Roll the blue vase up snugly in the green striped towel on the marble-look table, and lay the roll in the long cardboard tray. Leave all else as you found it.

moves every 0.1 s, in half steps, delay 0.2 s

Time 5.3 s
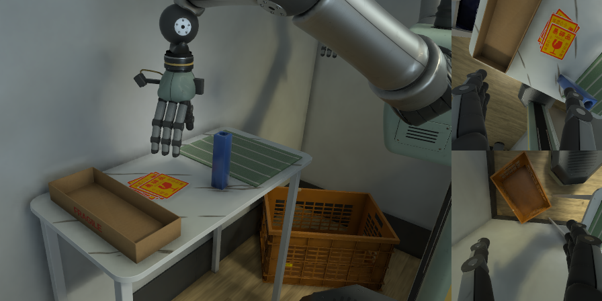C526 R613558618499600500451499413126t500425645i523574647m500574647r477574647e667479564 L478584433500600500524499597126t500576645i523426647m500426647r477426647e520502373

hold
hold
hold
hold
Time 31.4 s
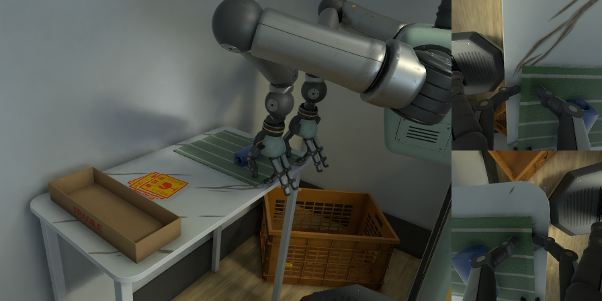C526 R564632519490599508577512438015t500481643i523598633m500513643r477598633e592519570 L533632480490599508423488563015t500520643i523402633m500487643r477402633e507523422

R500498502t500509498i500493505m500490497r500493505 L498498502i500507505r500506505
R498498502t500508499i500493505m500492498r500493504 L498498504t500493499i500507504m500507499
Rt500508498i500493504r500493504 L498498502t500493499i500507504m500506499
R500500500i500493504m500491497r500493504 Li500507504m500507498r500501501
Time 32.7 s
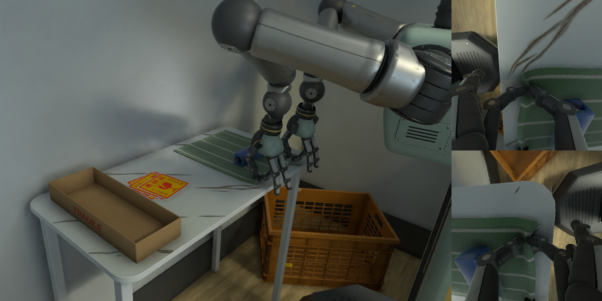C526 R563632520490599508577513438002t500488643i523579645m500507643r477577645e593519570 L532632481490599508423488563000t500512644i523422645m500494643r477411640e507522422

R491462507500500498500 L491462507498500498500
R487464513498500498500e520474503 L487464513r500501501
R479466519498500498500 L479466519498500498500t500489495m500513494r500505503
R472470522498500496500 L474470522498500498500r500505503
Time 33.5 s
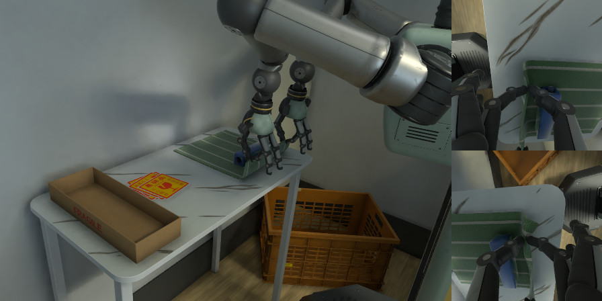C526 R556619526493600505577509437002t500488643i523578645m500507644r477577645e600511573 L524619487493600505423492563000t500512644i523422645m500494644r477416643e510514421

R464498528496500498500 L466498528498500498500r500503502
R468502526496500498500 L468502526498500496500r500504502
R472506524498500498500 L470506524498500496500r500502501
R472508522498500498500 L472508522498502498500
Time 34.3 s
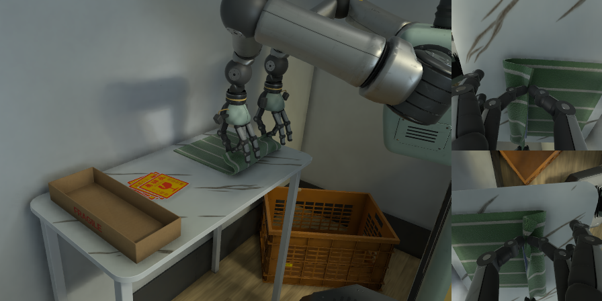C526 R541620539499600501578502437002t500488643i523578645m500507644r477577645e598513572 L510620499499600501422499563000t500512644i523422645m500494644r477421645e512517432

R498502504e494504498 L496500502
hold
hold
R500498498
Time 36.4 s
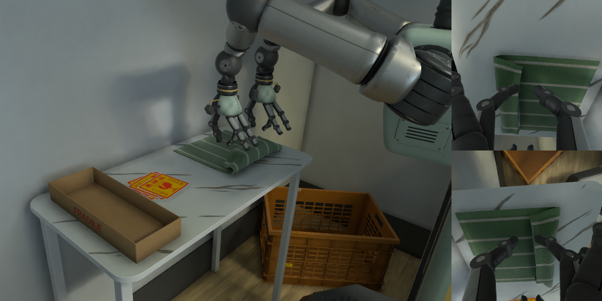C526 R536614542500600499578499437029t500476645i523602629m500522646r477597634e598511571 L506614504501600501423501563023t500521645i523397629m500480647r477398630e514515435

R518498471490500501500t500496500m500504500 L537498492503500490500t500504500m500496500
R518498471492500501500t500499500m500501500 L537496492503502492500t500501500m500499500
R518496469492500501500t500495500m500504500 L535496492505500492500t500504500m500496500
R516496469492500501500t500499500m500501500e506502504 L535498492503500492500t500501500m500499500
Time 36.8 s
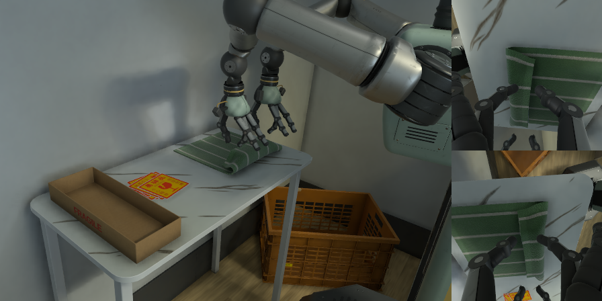C526 R540614535498600491578496437035t500473645i523602629m500526646r477598633e602513575 L514614503508600503423505564029t500524645i523397629m500477647r477398630e512515431

R516498471490498499500t500496500m500504500e508502507 L535498492503500490500t500504500m500497500
R518498471490498499500t500499500m500501500 L537498492503500490500t500501500m500500499
R518498471492500501500t500496500m500504500 L537498492503502490500t500504500m500497500
R516496473492500501500t500493500m500507500 L535498492503502492500t500507500m500494500
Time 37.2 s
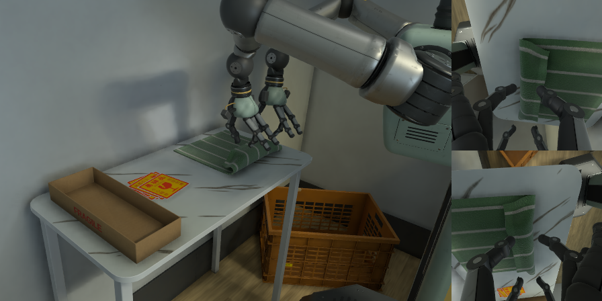C526 R544614528498599484578492439041t500470645i523602629m500528646r477598633e604513576 L522614501515599505424508564034t500527645i523397629m500475647r477398630e511517428

R511496481494500502500t500490500m500510500 L522496495502500494500t500510500m500490500
Rt500488500m500511500 Lt500511500m500488500
Rt500487500m500512500 L502498498t500512500m500488500
R502500498t500487500m500512500 Lt500513500m500488500
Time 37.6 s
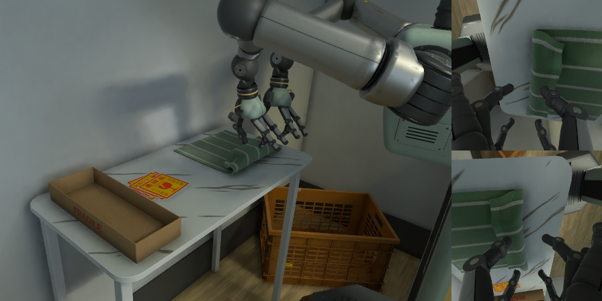C526 R546613524496598480578491439058t500462645i523602629m500537647r477598633e606514578 L527613501519598506424511565050t500535645i523397629m500466647r477398630e510518426

Rt500489500m500510500 Lt500513500m500488500
R502498498m500507500 Lt500511500m500490500
Lm500493500
hold
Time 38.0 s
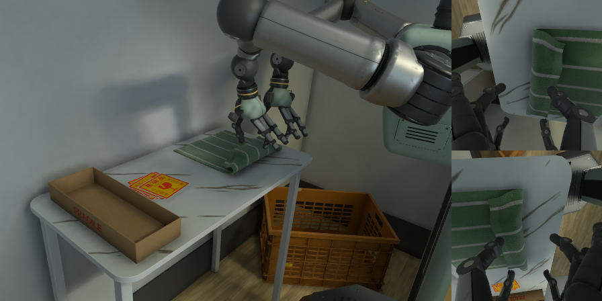C526 R546614524497598480578490439081t500450645i523602629m500549647r477598633e605515578 L527613501519598506424511565075t500547645i523397629m500454647r477398630e510518426

hold
R504516496 L504518496
R506534494 L508534495
R506536494 L506536494
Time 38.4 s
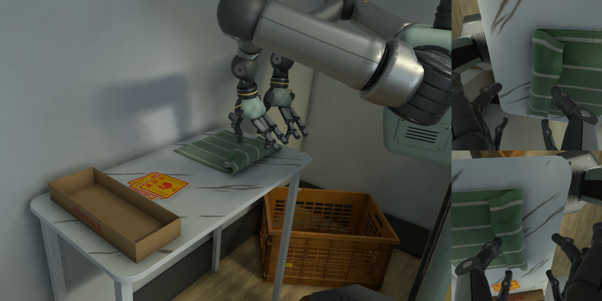C526 R546615524497598480578491439085t500448645i523602629m500551647r477598633e605515578 L527615501519598506424511565085t500552645i523397629m500449647r477398630e509519426

R498526502 L498526502
R470526522 L472526522
R449536541e471520488 L449536541500500500500t500501500e511520549
R455546539t500498500 L453546537
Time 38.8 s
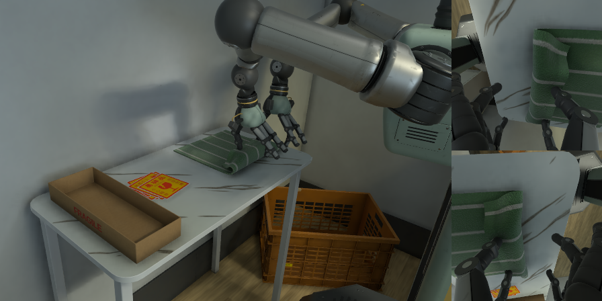C526 R544620526495598481579492439084t500449645i523602629m500551647r477598633e603519578 L525620502518598508424509565084t500551645i523397629m500449647r477398630e509522428

R478546523r500502498 L475542518t500502500
R487496509498500498500 L489496509
R498456502 L496456504t500500499
R506438496r500503498 L504438496t500499500
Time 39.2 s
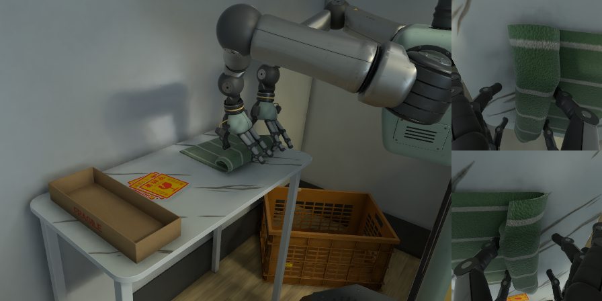C526 R537628532497598480578490439086t500447645i523602629m500551647r477597634e599522576 L518628508519598506424511564086t500553645i523397629m500449647r477398630e510526434

R515440489 L515440487
R534456470r500504497 L536456468
R553474455r500505496e518484505 L553476455
R540488467e512492505 L540490465
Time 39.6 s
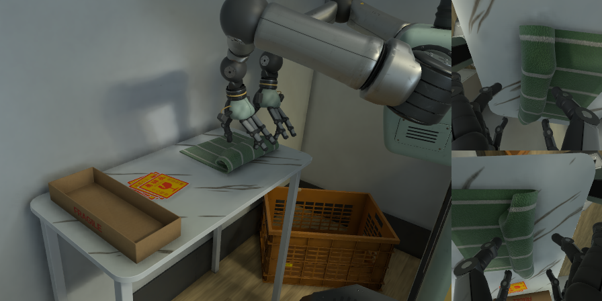C526 R540615529497598480579490439086t500447645i523602629m500551647r477599632e604516577 L521615505519598507424510564085t500553645i523397629m500449647r477398630e511519430

R515496487e502498500
hold
L500500500
hold
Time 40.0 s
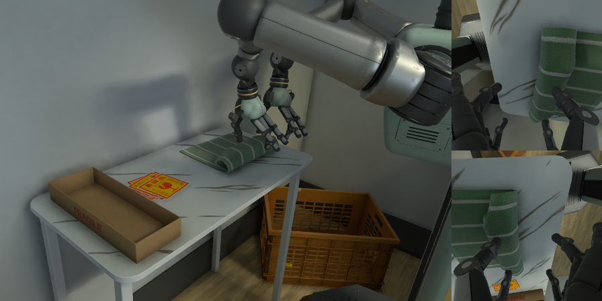C526 R545613525497598480578491439086t500447645i523602629m500551647r477602629e605515578 L526614501519598507424510564085t500552645i523397629m500449647r477398630e510518426

hold
hold
R502498498 L500498496
R502498498
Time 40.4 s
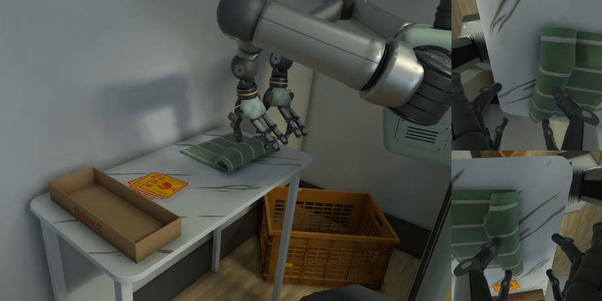C526 R545614525497598480579490439086t500447645i523602629m500551647r477603629e605514578 L526613501519598507424510565085t500552645i523397629m500449647r477398630e510518426

L502498498
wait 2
R500516500 L498518502
R498534500 L494534506
R498536500 L494536504
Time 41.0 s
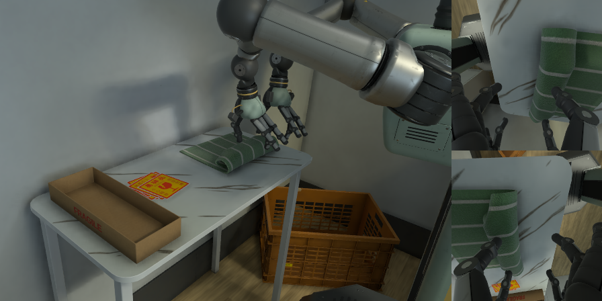C526 R545613525497598480579490439086t500447645i523602629m500551647r477603629e605514578 L526613501519598507424510565085t500552645i523397629m500449647r477398630e510518426

R494526504 L494526506
R472526522 L472526522
R451536541 L449536541t500501500
R455546539t500498501 L454546535t500503501e511524549
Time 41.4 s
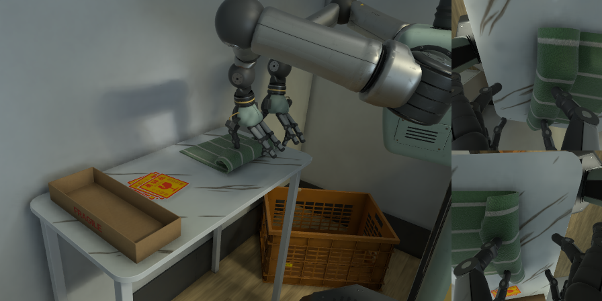C526 R544620525497598481579491439086t500448645i523602629m500551647r477603629e603518578 L525620502519598507424510565084t500551645i523397629m500449647r477398630e509522428

R476548524 L473546518t500503501
R487506511 L489504511
R496456502 L498456504
R506436494e510462495 L506436494t500499500
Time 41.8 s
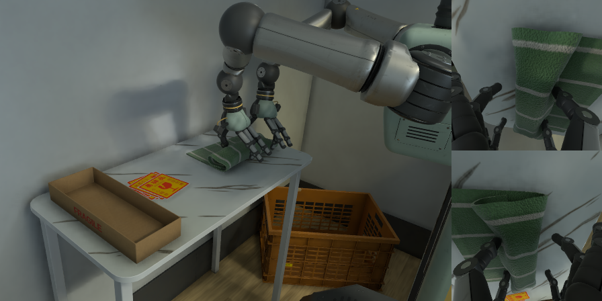C526 R536628533497598481579491439087t500446645i523602629m500551647r477603629e599523576 L516628509519598507424510565086t500553645i523397629m500449647r477398630e511526436

R517438487 L515438485
R536452470 L534454466
R553468457 L553468455
R540484469 L540484467
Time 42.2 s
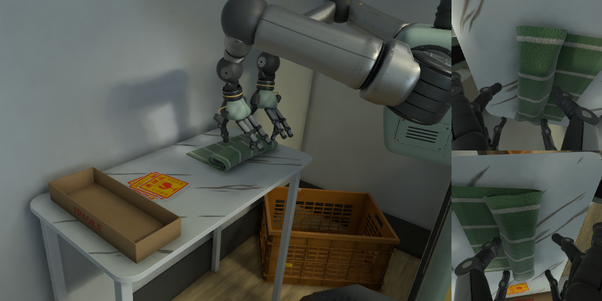C526 R537617532497598480579491439087t500447645i523602629m500551647r477603629e602516576 L517616509519598507424510565086t500553645i523397629m500449647r477398630e511520434

R515494487 L515494487
hold
R500500500
hold
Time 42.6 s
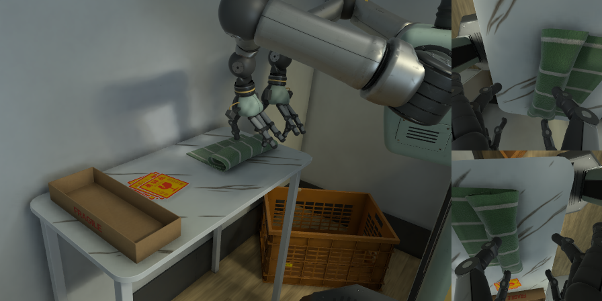C526 R544612526497598481578491439087t500447645i523602629m500551647r477603629e605514577 L524612502519598507424510565086t500553645i523397629m500449647r477398630e510518427

hold
R498516500 L500516500
R496534502 L498534504
R496536502 L498536502
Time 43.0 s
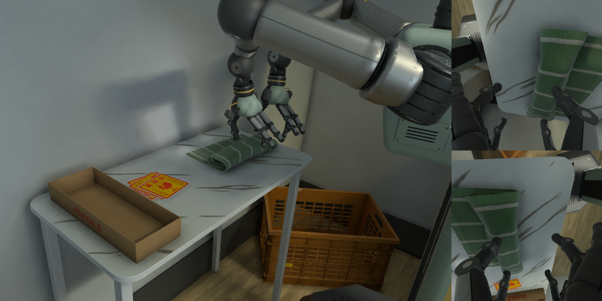C526 R544612526497598480579490439087t500447645i523602629m500551647r477603629e605514578 L524612503519598507424510564086t500553645i523397629m500449647r477398630e510518427

R494526506 L494526504
R472526522 L470524522
R451532539 L449532541
R458542535e471522486 L456542535e513524551
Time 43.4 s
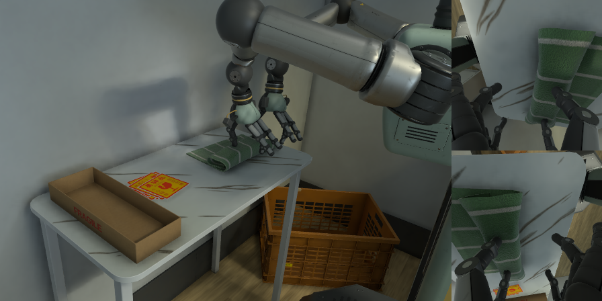C526 R542619527497598480579490439087t500447645i523602629m500551647r477603629e603518578 L523619504519598507424510565086t500553645i523397629m500449647r477398630e509522429

R477544520 L475544518
R487502509 L489506509
R494458504t500501500 L496458504
R504438496 L506436496
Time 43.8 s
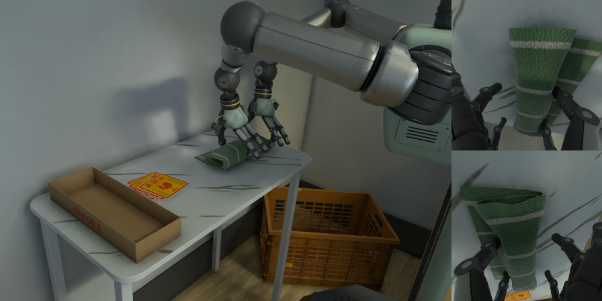C526 R534626534497598481579490439087t500446645i523602629m500551647r477603629e598522575 L514626511519598506424510565086t500553645i523397629m500449647r477398630e512526437

R517438487 L517438485
R536454470 L536456468
R555476458 L551476453
R540490467e514488505 L538490466
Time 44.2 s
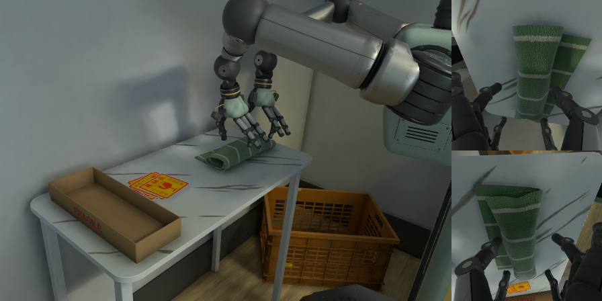C526 R534615534496598480579491439086t500447645i523602629m500551647r477603629e601516576 L515615510519598507424510565086t500553645i523397629m500449647r477398630e512520435

Re500494498 L515496487
L502500498
R500500500
hold
